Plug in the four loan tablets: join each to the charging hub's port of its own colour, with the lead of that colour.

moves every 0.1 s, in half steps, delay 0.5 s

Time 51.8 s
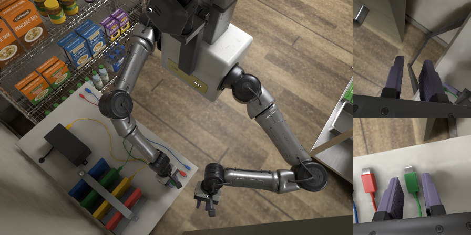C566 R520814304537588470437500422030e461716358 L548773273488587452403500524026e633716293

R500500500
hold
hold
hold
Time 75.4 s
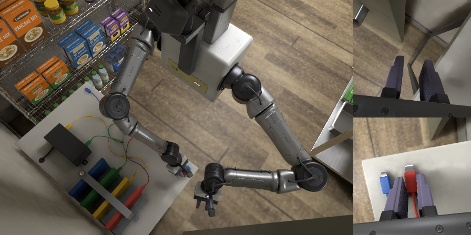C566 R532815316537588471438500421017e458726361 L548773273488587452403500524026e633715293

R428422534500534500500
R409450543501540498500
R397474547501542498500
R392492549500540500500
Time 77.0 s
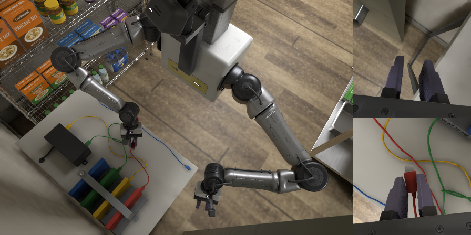C566 R466791347501588453400500500017e405716413 L548773273488587452403500524026e633715293

R390504549500540500500e492486585
R390518542500540500500
R396532529500538500500
R419548508500530500500
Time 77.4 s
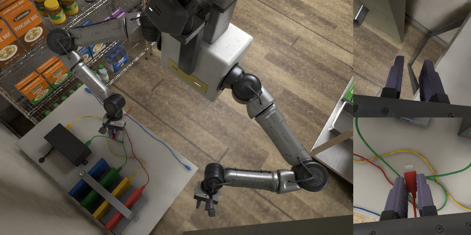C566 R443791358487588455404500528017e400714434 L548773273488587452403500524026e633715293

R445556491500522500500
R469548485
R486530488
R494514493
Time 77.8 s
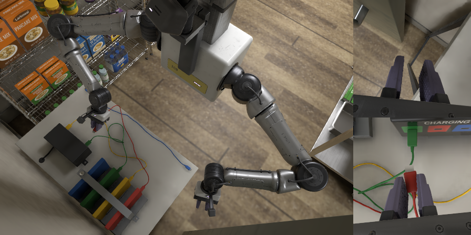C566 R420794367475588460416500554017e399713448 L548773273488587452403500524026e633715293

R499504497
hold
hold
hold
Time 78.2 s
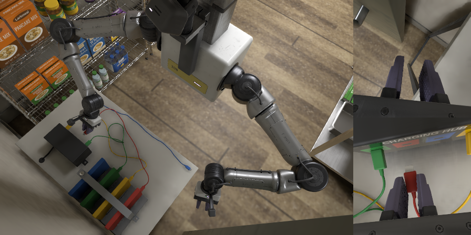C566 R412804365471588463421500562017e400718446 L548773273488587452403500524026e633715293

hold
hold
hold
R496500494
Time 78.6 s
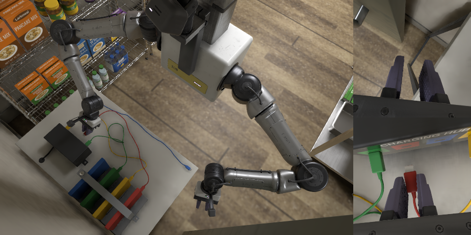C566 R412804365471588463421500562017e400718445 L548773273488587452403500524026e633715293

R491500490
R490500487
R490498487
R490498487
R490500487
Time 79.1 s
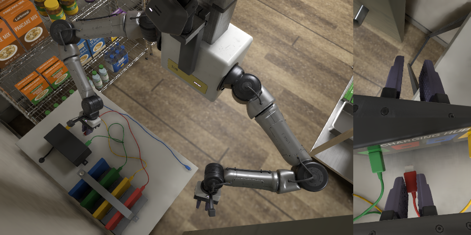C566 R412804365471588463421500562017e400718445 L548773273488587452403500524026e633715293

R492500488
R493500491
R495500491
R494500493
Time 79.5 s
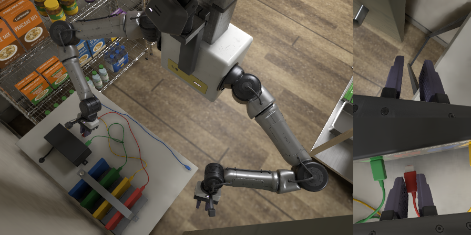C566 R410804362471588463421500562017e400718443 L548773273488587452403500524026e633715293

R495500491e500496489
R491500490e500492485
R488500487e500496489
R487500484
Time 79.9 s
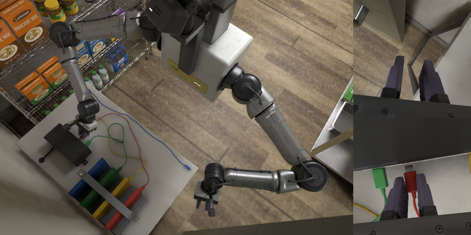C566 R408804360471588463421500562017e400718442 L548773273488587452403500524026e633715293

R486500481
R485500479
R485498479
hold
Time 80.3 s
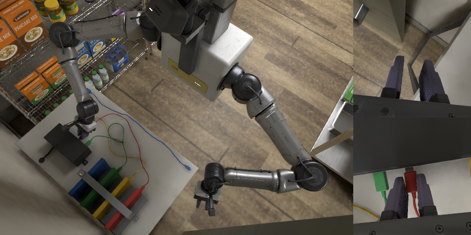C566 R407804359472589463421500562017e400717440 L548773273488587452403500524026e633715293

R484496481
hold
hold
R494496493497502503513
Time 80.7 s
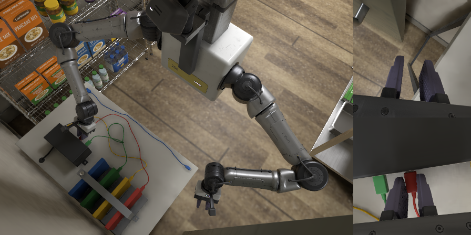C566 R407805359472589464421500562017e400717439 L548773274488587452403500524026e633715293

R502496501
hold
hold
hold
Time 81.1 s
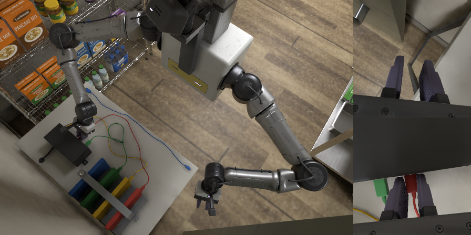C566 R407805358472589464421500562017e400717438 L548773274488587452403500524026e633715293

R501500503
R503492503
R505482509
R509470521500506500500
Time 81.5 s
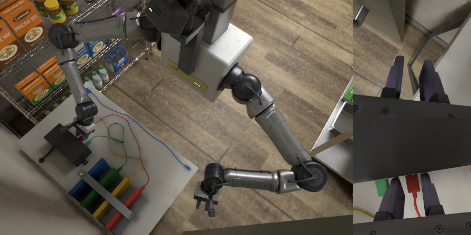C566 R407804358471588463422500562030e400717439 L548773273488587452403500524026e633715293

R511462537499516502500
R510464551497526501500
R508474559497534503500
R506488565499540504500
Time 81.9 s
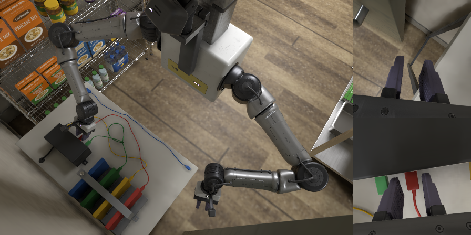C566 R407802359471588463422500562030e400717441 L548773273488587452403500524026e633715293

R506494567499540504500
R504500566497540501500e504504534
R503504568499540502500
R501504567499540502500
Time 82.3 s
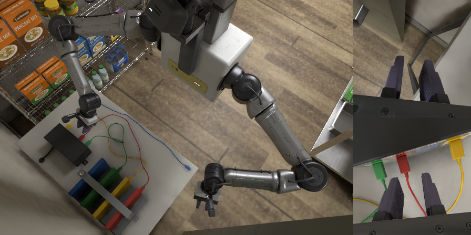C566 R409795368464587467433500574030e399715449 L548773273488587452403500524026e633715293

R503504568499540502500
R502506570499540502500
R503506568500540500500
R503506568500540500500
